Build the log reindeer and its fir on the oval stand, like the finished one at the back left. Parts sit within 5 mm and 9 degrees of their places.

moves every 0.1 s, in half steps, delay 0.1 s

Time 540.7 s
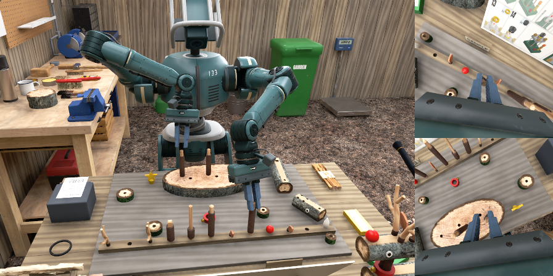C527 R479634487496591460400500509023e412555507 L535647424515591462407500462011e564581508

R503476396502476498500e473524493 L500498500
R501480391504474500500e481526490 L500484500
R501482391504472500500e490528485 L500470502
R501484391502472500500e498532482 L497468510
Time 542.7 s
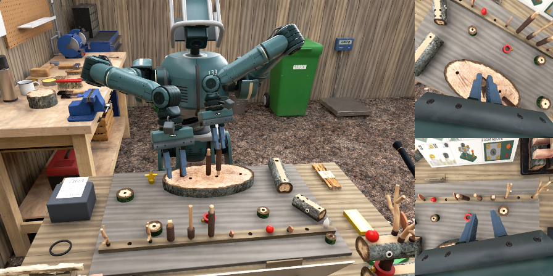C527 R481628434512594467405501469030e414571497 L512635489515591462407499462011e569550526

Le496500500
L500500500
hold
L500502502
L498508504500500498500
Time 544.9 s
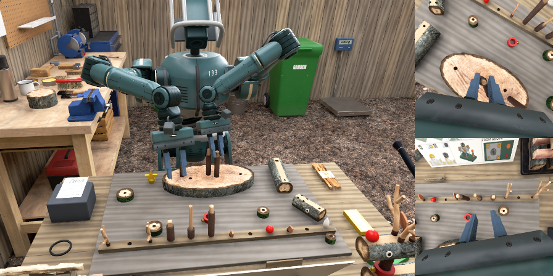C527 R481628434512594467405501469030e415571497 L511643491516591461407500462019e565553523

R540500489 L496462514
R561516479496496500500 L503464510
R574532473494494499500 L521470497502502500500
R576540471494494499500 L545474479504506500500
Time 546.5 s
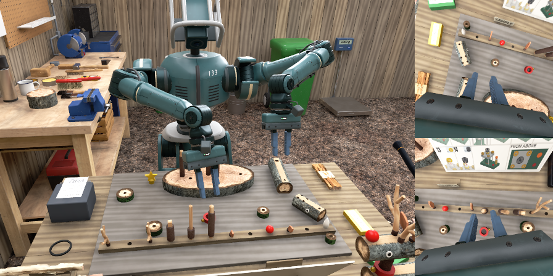C527 R504638425515591462407499463030e436579492 L561629465504595468401500487028e604566543

hold
hold
L500500500
R500502500
R503514494
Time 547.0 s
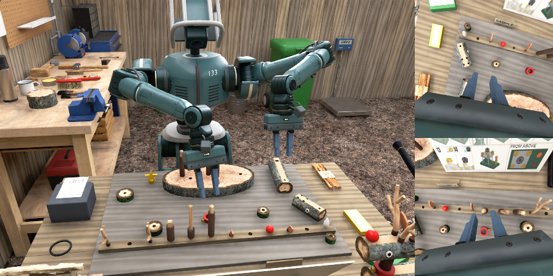C527 R503638425515591462407500463030e436579492 L562629465504595468401500487028e604566542

R506528487502500500500
R508538483
R508540483
R504532486
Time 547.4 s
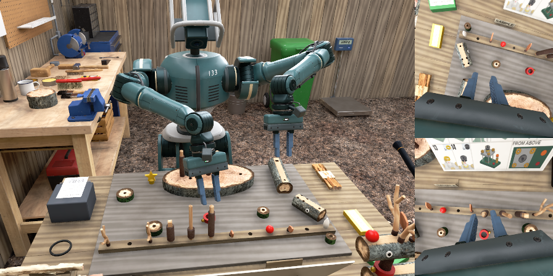C527 R505644423515592463407500463030e440585491 L562629465504595468401500487028e604566543

R503522490
R503510494
R500504498
hold
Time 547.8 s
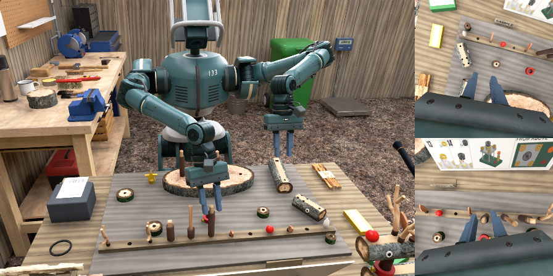C527 R505648421515592463407500463030e442587491 L562629465504595468401500487028e604566543

R500500500500500500470
hold
hold
hold
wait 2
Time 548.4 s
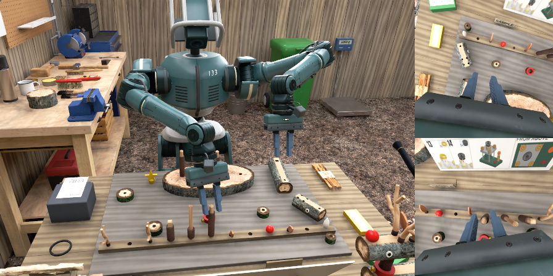C527 R505648421515592463407500463019e442587491 L562629465504595468401500487028e604566543

hold
hold
hold
hold
R500484500
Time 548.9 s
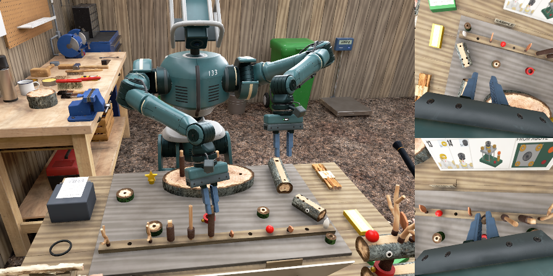C527 R505648421515592463407500463011e442587491 L562629465504595468401500487028e604566543

R500468502
R497466512
R493474525
R486478547e457458509
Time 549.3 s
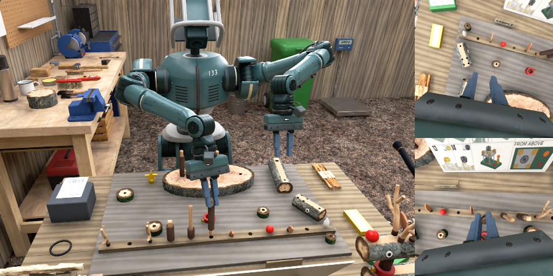C527 R505642423515591462407500463011e439583491 L562629465504595468401500487028e604566543

R481480570500498500500
R477480588
R474484594
R474488596
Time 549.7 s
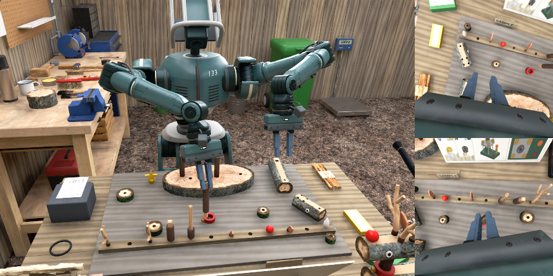C527 R500638441516591462408500462011e426572495 L562629465504595468401500487028e604566543

R474490597
R474490597e456460527
R474490597
R474492597
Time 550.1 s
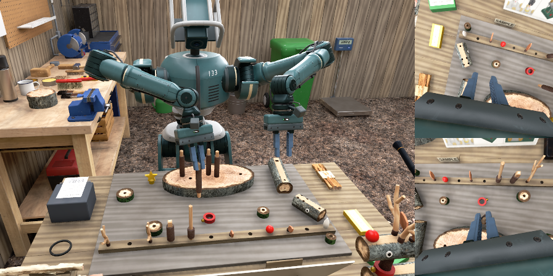C527 R494635462516591462408500462011e415564500 L562629465504595468401500487028e604566543

R476494596
R476496594
R477498584
R482502564e488482517
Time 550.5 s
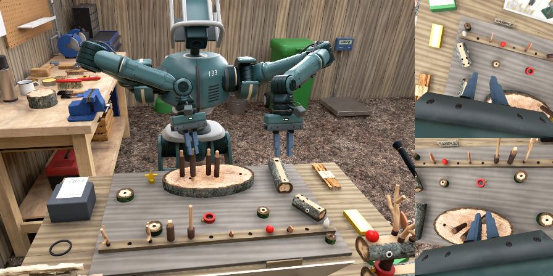C527 R489634481516591462408500462011e409560505 L562629465504595468401500487028e604566543

R489506543
R495506522
R499502506
hold
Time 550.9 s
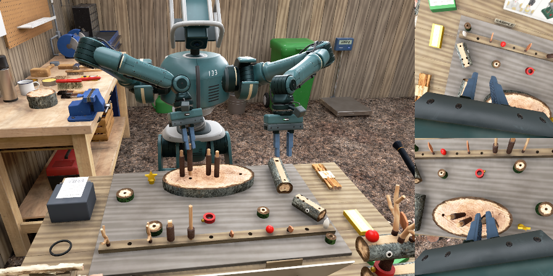C527 R487635487515592463407500462011e408558506 L562629465504595468401500487028e604566543

R500500500
R500502500
R501510504
R501518506500500502500
R501518504
